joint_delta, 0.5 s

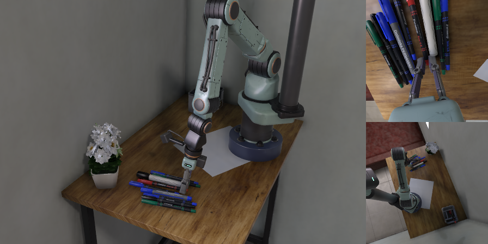R joints -36 45 7 123 14 8 66, 271 180 18, 15 -8 -99, -47 -88 0, 9. Camera 463 1002 661, -19 -86 -47, -98 21 2

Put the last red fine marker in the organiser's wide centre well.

R507451501528497520493491
